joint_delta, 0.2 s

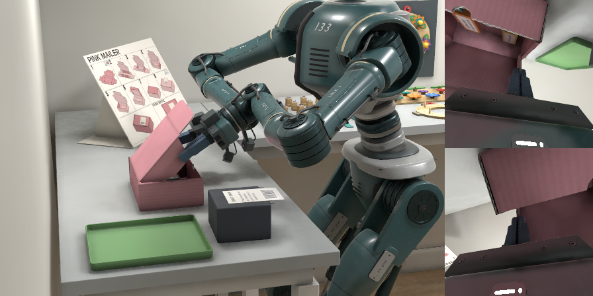R joints 66 32 -106 125 -14 -98 106, 465 -97 894, 95 -5 -30, 7 100 4, 2. L joints 63 35 -87 131 7 -96 91, 458 92 920, 84 1 -54, -3 100 -4, 2. Torso joints 362. Base. Camera 753 1653 1384, -23 -93 -27, -97 24 -2

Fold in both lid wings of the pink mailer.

R502498465491459501508498 L492506468502446509499498 B500500500
